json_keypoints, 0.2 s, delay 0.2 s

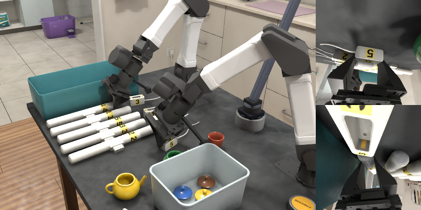R 374 -343 20, 60 -20 -78, -7 95 -30, 29. L 322 -38 16, 17 -54 -82, 96 30 0, 59. Camera 771 695 629, -43 -76 -49, -87 49 0
{"right": {"points": [302.4, -319.2, 113.5, 375.6, -366.4, 27.3, 372.3, -320.0, 12.9]}, "left": {"points": [301.6, 26.8, 114.9, 359.8, -26.6, 16.3, 284.3, -50.1, 16.0]}}

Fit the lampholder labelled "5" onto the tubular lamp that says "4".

{"right": {"points": [293.1, -316.5, 171.9, 383.6, -348.4, 97.2, 378.2, -311.9, 85.3]}, "left": {"points": [297.1, 27.2, 160.0, 368.8, -20.7, 69.7, 306.4, -49.4, 61.8]}}
